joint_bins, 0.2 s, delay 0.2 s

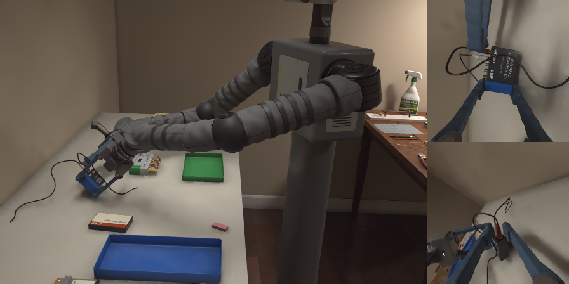R joints 33 33 -27 65 -75 49 -52, 730 -232 81, 65 73 -19, 46 -58 -67, 24. L joints 75 2 -97 61 -146 47 -51, 732 -124 51, 62 -35 -71, -62 33 -71, 59. Camera 769 1151 652, -32 -88 -34, -95 33 3

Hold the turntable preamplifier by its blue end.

123 138 135 136 128 134 131 124 129 128 128 129 129 129 128 101
